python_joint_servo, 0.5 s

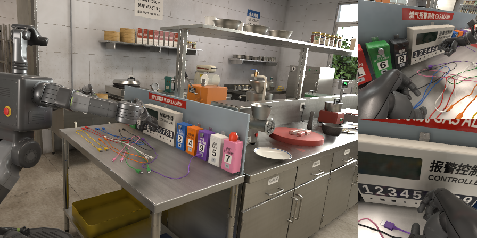R joints 71 68 -75 98 48 -49 92, 589 -360 84, 30 40 -87, 79 -61 0, 12, tips 17 28 107, 18 66 108, 6 44 75, -10 41 66, -22 39 60. L joints 65 8 -31 57 79 -83 -3, 577 -13 133, -47 -48 -74, -71 70 0, 13, tips 15 -27 124, 15 -66 125, 6 -44 74, -10 -41 66, -21 -39 59. Torso joints 251. Base. Camera -805 -1260 526, 87 44 -21, 46 -89 6
right.servo_j([1.241, 1.183, -1.305, 1.718, 0.842, -0.850, 1.599])
right.gripper.move(0.012)
right.move_thumb(0.017, 0.028, 0.107)
right.move_index(0.018, 0.066, 0.108)
right.move_middle(0.006, 0.044, 0.075)
right.move_ring(-0.010, 0.041, 0.066)
right.move_little(-0.022, 0.039, 0.060)
left.servo_j([1.136, 0.135, -0.533, 0.996, 1.383, -1.446, -0.046])
left.gripper.move(0.013)
left.move_thumb(0.015, -0.027, 0.124)
left.move_index(0.015, -0.066, 0.125)
left.move_middle(0.006, -0.044, 0.074)
left.move_ring(-0.010, -0.041, 0.066)
left.move_little(-0.021, -0.039, 0.059)
torso.move(0.251)
base.move(0.000, 0.000, 0.000)

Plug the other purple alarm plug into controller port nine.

right.servo_j([1.241, 1.186, -1.305, 1.718, 0.843, -0.849, 1.598])
right.move_thumb(0.017, 0.027, 0.106)
right.move_index(0.017, 0.066, 0.108)
right.move_middle(0.006, 0.044, 0.074)
right.move_little(-0.021, 0.039, 0.060)
left.servo_j([1.135, 0.134, -0.534, 0.999, 1.382, -1.445, -0.044])
left.move_index(0.015, -0.067, 0.125)
left.move_middle(0.006, -0.043, 0.074)
left.move_little(-0.021, -0.039, 0.060)
base.move(0.009, 0.024, 0.016)
